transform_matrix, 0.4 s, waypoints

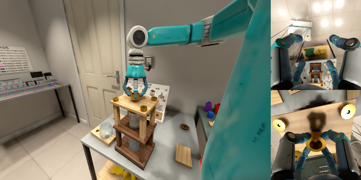R 372 -352 334, 2 1 -100, -65 76 0, 33, tips 0 -22 122, 23 0 122, 0 24 122, -24 0 122. L 307 320 535, 1 0 -100, 63 77 0, 77, tips 0 45 123, 45 0 123, 0 -46 123, -46 0 123. Base. Head -50 20. Camera 136 -71 486, 61 -72 -34, -77 -64 0
right matrix: -0.759 -0.651 0.018 0.372 -0.651 0.759 0.012 -0.352 -0.021 -0.003 -1.000 0.334; gripper: 0.033; thumb: 0.000 -0.022 0.122; index: 0.023 0.000 0.122; middle: 0.000 0.024 0.122; ring: -0.024 0.000 0.122
left matrix: -0.774 0.633 0.005 0.307 0.633 0.774 -0.001 0.320 -0.005 0.002 -1.000 0.535; gripper: 0.077; thumb: 0.000 0.045 0.123; index: 0.045 0.000 0.123; middle: 0.000 -0.046 0.123; ring: -0.046 0.000 0.123
base: 0.000 0.000 0.000
head: -0.871 0.348

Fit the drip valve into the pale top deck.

right matrix: -0.759 -0.651 0.019 0.373 -0.651 0.759 0.012 -0.351 -0.022 -0.003 -1.000 0.324; gripper: 0.018; thumb: 0.000 0.008 0.100; index: -0.017 0.002 0.093; middle: 0.003 -0.019 0.086; ring: 0.018 0.002 0.089
left gripper: 0.078
